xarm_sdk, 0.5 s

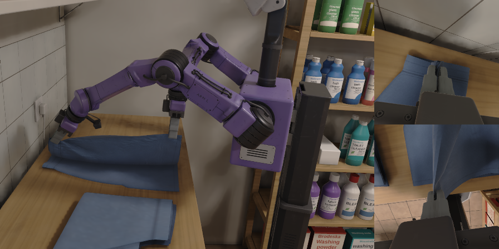R 331 144 1041, 5 8 -100, 30 -95 -7, 2. L 742 194 974, 61 -6 -79, 29 -91 30, 7. Base. Camera 53 1261 1492, 19 -92 -34, -97 -23 8
right.set_servo_cartesian([331.2, 144.2, 1040.7, -176.2, -3.9, 17.3])
right.set_gripper_position(21)
left.set_servo_cartesian([741.6, 193.8, 973.9, 159.3, -32.6, 29.1])
left.set_gripper_position(61)
base.move(0.0, 0.0, 0.0)

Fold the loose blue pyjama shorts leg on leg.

right.set_servo_cartesian([319.3, 181.2, 979.6, -178.6, -1.5, 17.6])
right.set_gripper_position(0)
left.set_servo_cartesian([738.5, 210.9, 947.3, 153.9, -30.0, 31.4])
left.set_gripper_position(55)
